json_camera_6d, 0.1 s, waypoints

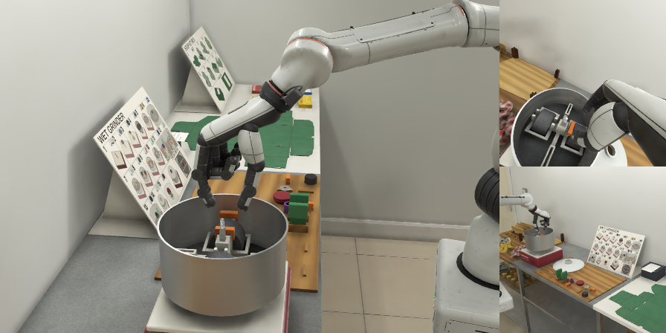R -42 58 1064, -3 97 24, -99 -7 13, 21, tips 21 37 177, 22 97 178, 9 62 102, -14 58 90, -30 56 82. Base. Camera 1541, 1 -91 -41
{"arm": {"position": [-0.042, 0.058, 1.064], "rotation": [-0.146, 0.236, -0.961, -0.989, -0.069, 0.134], "gripper": 0.021, "thumb": [0.021, 0.037, 0.177], "index": [0.022, 0.097, 0.178], "middle": [0.009, 0.062, 0.102], "ring": [-0.014, 0.058, 0.090], "little": [-0.030, 0.056, 0.082]}, "base": [0.000, 0.000, 0.000]}

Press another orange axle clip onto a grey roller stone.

{"arm": {"position": [-0.027, 0.018, 1.113], "rotation": [-0.288, 0.249, -0.925, -0.957, -0.105, 0.269], "gripper": 0.024, "thumb": [0.021, 0.034, 0.177], "index": [0.022, 0.099, 0.178], "middle": [0.009, 0.062, 0.104], "ring": [-0.014, 0.058, 0.093], "little": [-0.030, 0.056, 0.083]}, "base": [0.000, 0.001, 0.000]}
